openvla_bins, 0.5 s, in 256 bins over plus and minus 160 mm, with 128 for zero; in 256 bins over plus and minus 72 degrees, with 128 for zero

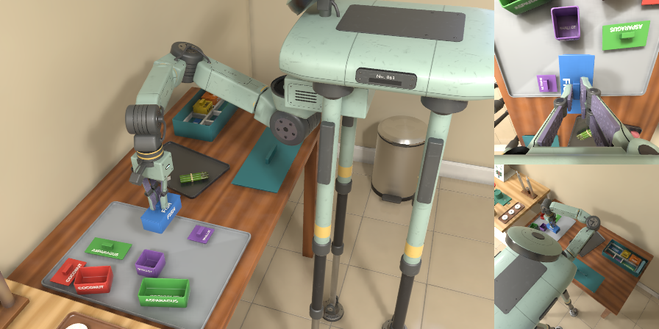R -223 94 1285, 5 80 60, -92 -19 33, 11. Base. Camera 961, -5 -80 -60

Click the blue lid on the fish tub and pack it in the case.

131 65 199 128 128 128 0 128 128 128
